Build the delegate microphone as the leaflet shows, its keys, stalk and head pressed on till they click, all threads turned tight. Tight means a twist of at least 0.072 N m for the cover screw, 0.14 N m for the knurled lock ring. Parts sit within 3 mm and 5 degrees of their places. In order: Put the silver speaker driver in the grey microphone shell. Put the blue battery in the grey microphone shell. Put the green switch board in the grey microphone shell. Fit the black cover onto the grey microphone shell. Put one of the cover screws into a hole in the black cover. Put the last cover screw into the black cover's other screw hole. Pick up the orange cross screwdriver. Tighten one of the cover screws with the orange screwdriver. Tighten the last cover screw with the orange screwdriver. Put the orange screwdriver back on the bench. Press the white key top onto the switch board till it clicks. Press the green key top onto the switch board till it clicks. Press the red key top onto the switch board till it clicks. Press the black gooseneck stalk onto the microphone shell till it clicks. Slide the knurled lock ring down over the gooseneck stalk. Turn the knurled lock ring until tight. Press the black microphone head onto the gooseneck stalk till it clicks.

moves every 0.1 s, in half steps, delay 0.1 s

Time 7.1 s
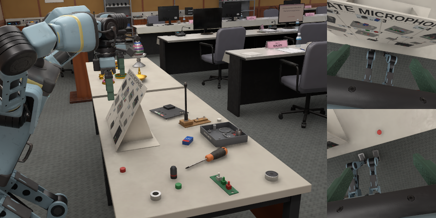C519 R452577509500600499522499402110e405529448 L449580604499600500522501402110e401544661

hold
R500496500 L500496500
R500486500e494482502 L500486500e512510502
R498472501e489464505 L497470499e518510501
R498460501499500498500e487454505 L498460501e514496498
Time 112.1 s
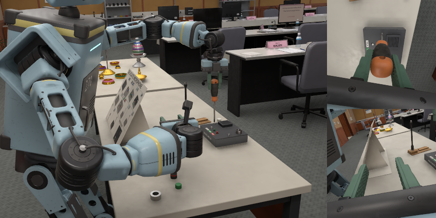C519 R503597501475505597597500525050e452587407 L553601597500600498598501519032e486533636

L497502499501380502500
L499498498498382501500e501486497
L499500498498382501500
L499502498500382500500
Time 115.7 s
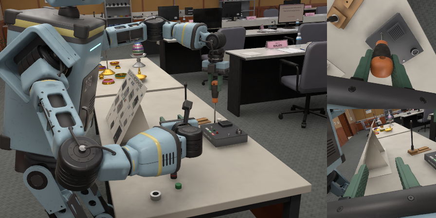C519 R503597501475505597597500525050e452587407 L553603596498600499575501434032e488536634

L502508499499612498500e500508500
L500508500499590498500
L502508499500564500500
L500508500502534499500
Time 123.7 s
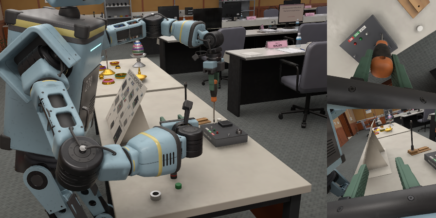C519 R503597501475505597597500525050e452587407 L552602597501600498549501587032e486531636

L498504496501382502500
L500500496498382501500
L501500497498382501500e503484490
L502500499500382500500
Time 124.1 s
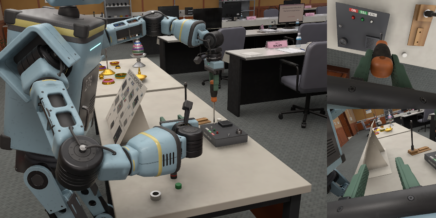C519 R503597501475505597597500525050e452587407 L552601596502600500464501593032e486529634

L502498499500382500500
L502498499500382500500
L503500501498384501500
L503504501498402501500e505488485
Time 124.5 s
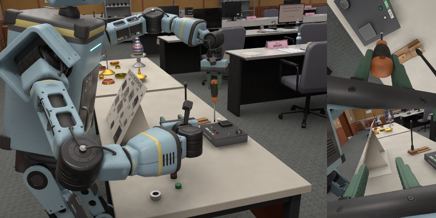C519 R503597501475505597597500525050e452587407 L553601596501600501405501532032e487526632

L503506501498430501500
L502510499500480500500
L500514500500528500500
L500510500500572500500
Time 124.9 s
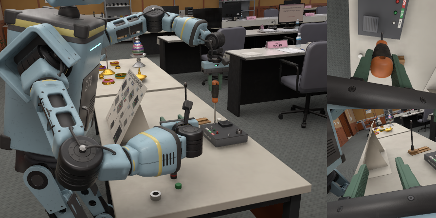C519 R503597501475505597597500525050e452587407 L553603596500600501401500483032e488525630

L500510500500602500500
L498508501500614500500
L498508501500616500500
L499508503500616500500
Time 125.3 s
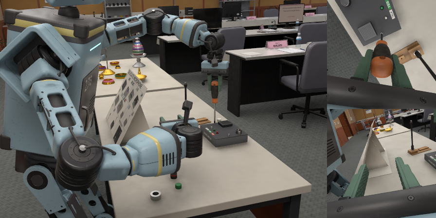C519 R503597501475505597597500525050e452587407 L553603596501600501412500547032e488527631

L499508503500616500500
L499508503500616500500e497510510
L499508503500618500500e499508507
L501508502500616500500
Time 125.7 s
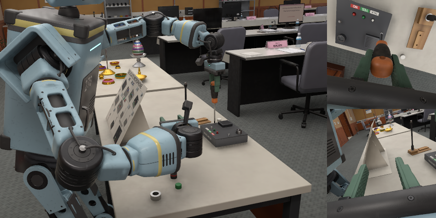C519 R503597501475505597597500525050e452587407 L553603596501600500476501597032e487530634

L501508502502616499500
L501508502500616500500
L501508502500616500500
L501508502500616500500
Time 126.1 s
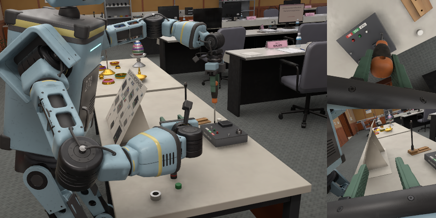C519 R503597501475505597597500525050e452587407 L553603596501600499557501582032e487532634

L501508502500618500500e500508500
L501508502500618500500
L501508502500616500500
L501508502502616499500
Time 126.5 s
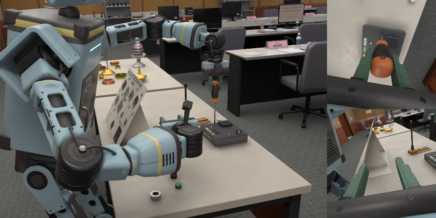C519 R503597501475505597597500525050e452587407 L553603596499600498599501512032e487534634

L501508502499616498500
L501508502500616500500
L502508499502616499500e502504495
L502508499502616499500e500500496
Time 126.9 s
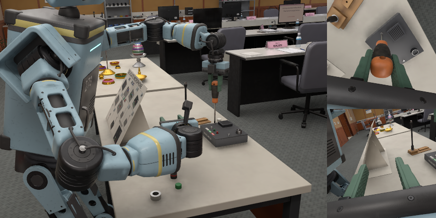C519 R503597501475505597597500525050e452587407 L553603596498600499575501434032e488536634

L500508500500612500500
L501508502499590498500
L500508500499564498500
L501508502500534500500
